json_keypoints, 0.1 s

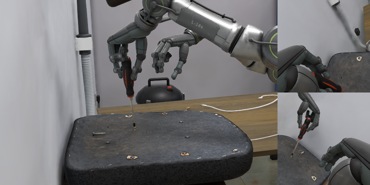R 829 -82 374, 27 41 -87, 70 54 47, 44, tips 18 24 148, 28 86 149, 8 86 149, -12 48 79, -26 47 71. L 914 172 420, 10 -1 -99, -82 56 -9, 22, tips 18 -36 148, 28 -74 149, 8 -77 149, -11 -48 72, -24 -47 65. Camera 677 1450 672, 16 -96 -23, -99 -15 -4
{"right": {"points": [796.6, -131.2, 478.9, 806.1, -99.1, 359.2, 851.1, -64.7, 389.3], "thumb": [18.0, 24.5, 147.8], "index": [28.3, 86.5, 148.7], "middle": [7.6, 86.4, 149.1], "ring": [-11.6, 48.1, 78.6], "little": [-25.6, 46.6, 71.1]}, "left": {"points": [901.8, 173.2, 539.0, 897.2, 184.1, 417.7, 931.6, 160.5, 421.5], "thumb": [18.0, -35.8, 147.8], "index": [28.5, -74.1, 149.0], "middle": [7.8, -77.0, 149.0], "ring": [-11.2, -47.7, 72.2], "little": [-24.5, -47.5, 65.3]}}

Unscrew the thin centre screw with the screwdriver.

{"right": {"points": [796.8, -131.3, 478.5, 806.2, -99.2, 358.9, 851.3, -64.7, 388.9], "thumb": [17.9, 24.3, 147.8], "middle": [7.6, 87.1, 148.4], "ring": [-11.6, 48.2, 77.8], "little": [-25.4, 46.6, 71.2]}, "left": {"points": [898.3, 176.4, 534.0, 896.7, 181.2, 413.3, 921.8, 173.1, 415.6], "thumb": [20.0, -54.8, 141.8], "index": [26.5, -65.1, 146.0], "middle": [6.8, -67.1, 145.0], "ring": [-12.2, -48.7, 69.2], "little": [-24.5, -47.5, 62.3]}}
